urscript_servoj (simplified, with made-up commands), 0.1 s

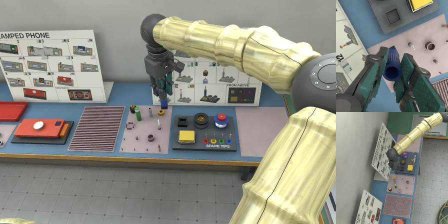R joints 120 10 69 92 -60 -76 -3, 697 159 154, -1 0 -100, -97 25 1, 22. Torso joints 489. Camera 181 -227 755, 54 39 -74, 52 -85 -7
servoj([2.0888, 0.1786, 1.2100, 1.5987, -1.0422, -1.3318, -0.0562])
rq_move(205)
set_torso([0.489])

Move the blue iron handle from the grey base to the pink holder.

servoj([2.0763, 0.0986, 1.2320, 1.5228, -1.0278, -1.3397, -0.0779])
rq_move(254)
set_torso([0.487])
